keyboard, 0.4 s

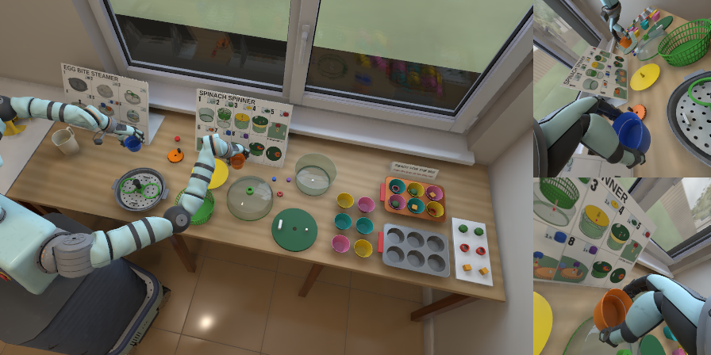R -85 1182 786, 1 100 -4, 83 1 56, 58, tips 13 5 104, 17 75 105, 4 75 105. L -522 1181 862, 0 100 0, -95 0 -31, 61, tips 13 -5 105, 17 -81 107, 4 -76 106. Base. Camera 1354, 3 86 51, 100 -3 0

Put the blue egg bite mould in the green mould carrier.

R> a1 x15 L> a6 f8 s24 q7 x15 thumb -2 0 0 index 1 0 0
